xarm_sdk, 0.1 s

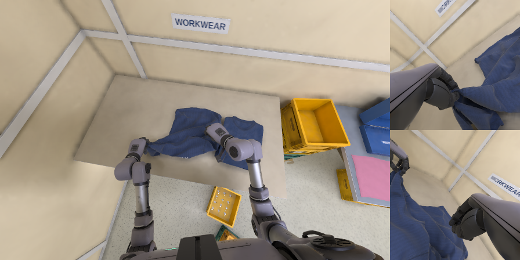R 433 -102 228, 25 15 -96, 84 47 29, 0, tips 10 45 122, 21 53 125, 5 55 128, -11 51 121, -29 52 109. L 435 252 146, 26 0 -96, -96 13 -26, 0, tips 15 -49 121, 22 -60 126, 5 -58 125, -11 -53 122, -29 -54 109. Base. Camera 215 -6 886, 36 -4 -93, -11 -99 0
right.set_servo_cartesian([433.5, -102.2, 228.1, 163.3, -0.4, 119.4])
right.set_gripper_position(0)
right.move_thumb(9.8, 45.4, 122.0)
right.move_index(21.0, 53.4, 125.2)
right.move_middle(5.0, 54.9, 127.6)
right.move_ring(-11.1, 51.0, 121.5)
right.move_little(-29.0, 51.7, 109.1)
left.set_servo_cartesian([434.8, 251.7, 146.5, -164.9, 2.1, -96.9])
left.set_gripper_position(0)
left.move_thumb(15.1, -48.6, 120.8)
left.move_index(21.6, -60.1, 125.8)
left.move_middle(5.0, -58.4, 125.1)
left.move_ring(-11.3, -53.0, 121.6)
left.move_little(-29.4, -53.6, 109.1)
base.move(0.0, 0.0, 0.0)

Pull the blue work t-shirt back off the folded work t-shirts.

right.set_servo_cartesian([438.9, -105.0, 216.8, 167.7, -2.8, 118.2])
right.set_gripper_position(10)
right.move_thumb(8.8, 37.4, 123.0)
right.move_index(21.0, 55.4, 125.2)
right.move_middle(5.0, 57.9, 126.6)
right.move_ring(-11.1, 55.0, 121.5)
right.move_little(-30.0, 56.7, 109.1)
left.set_servo_cartesian([435.5, 251.8, 146.6, -164.9, 2.1, -96.9])
left.move_thumb(21.6, -79.9, 99.2)
left.move_index(19.5, -34.6, 114.4)
left.move_middle(5.0, -45.3, 118.9)
left.move_ring(-11.4, -53.3, 121.5)
left.move_little(-29.6, -53.5, 109.2)
base.move(-0.2, 0.1, 0.0)
